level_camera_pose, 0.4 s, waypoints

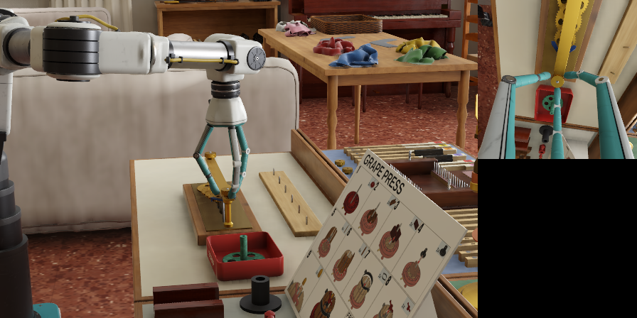R -32 503 1614, 0 100 0, 99 0 -17, 33, tips 0 -23 199, 20 11 200, -20 11 200. Camera 616, 0 26 97, 100 2 0
R492626654500600500599500483033t500500500i500500500m500500500

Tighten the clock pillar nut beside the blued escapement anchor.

R492626654500600500591500540020t500507500i493496500m506496500
